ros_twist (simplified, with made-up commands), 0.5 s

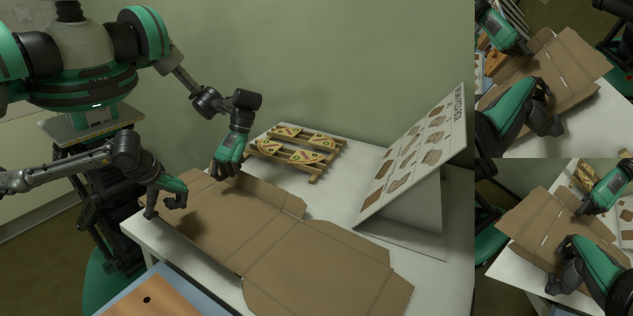R 444 -66 837, 0 -21 -98, 0 98 -21, 28, tips 14 18 106, 16 78 107, 6 43 74, -10 40 66, -21 39 60. L 446 167 837, 0 21 -98, 0 98 21, 27, tips 16 -19 106, 16 -78 108, 6 -44 74, -10 -40 66, -21 -39 59. Base. Camera 968 -350 1317, -60 62 -50, 74 67 -4

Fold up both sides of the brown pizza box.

right_twist: {linear: {x: -0.005, y: -0.049, z: -0.040}, angular: {x: 0.45, y: 0.03, z: 0.01}}
right_gripper: {position: 0.029}
right_thumb: {thumb_x: 0.009, thumb_y: -0.012, thumb_z: 0.004}
right_index: {index_x: 0.000, index_y: 0.000, index_z: 0.000}
right_middle: {middle_x: 0.000, middle_y: 0.000, middle_z: 0.000}
right_ring: {ring_x: 0.000, ring_y: 0.000, ring_z: 0.000}
right_little: {little_x: 0.000, little_y: 0.000, little_z: 0.000}
left_twist: {linear: {x: -0.003, y: 0.051, z: -0.042}, angular: {x: -0.44, y: 0.03, z: -0.01}}
left_gripper: {position: 0.029}
left_thumb: {thumb_x: 0.003, thumb_y: 0.007, thumb_z: 0.004}
left_index: {index_x: 0.000, index_y: 0.000, index_z: 0.000}
left_middle: {middle_x: 0.000, middle_y: 0.000, middle_z: 0.000}
left_ring: {ring_x: 0.000, ring_y: 0.000, ring_z: 0.000}
left_little: {little_x: 0.000, little_y: 0.000, little_z: 0.000}
cmd_vel: {linear: {x: 0.000, y: 0.000}, angular: {z: 0.002}}
